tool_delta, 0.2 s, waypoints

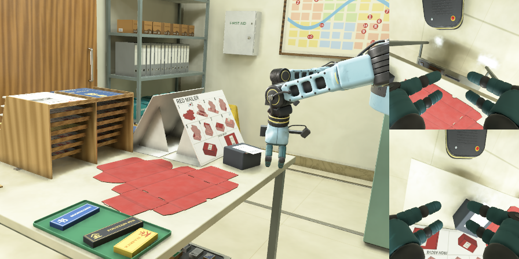R 366 363 1617, -4 99 -17, -20 -17 -96, 38, tips 19 -27 112, 19 27 111, -19 27 111, -19 -27 111. L 257 362 1099, 4 98 17, -20 18 -96, 39, tips 19 27 112, 19 -27 112, -19 -27 112, -19 27 112. Base. Camera 516, 1 23 97, 100 -5 0

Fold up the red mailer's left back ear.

R500499500500500500501t500500500i500500500m500500500r500500500 L500499500500500500501t500500500i500500499m500500499r500500500 B501502499
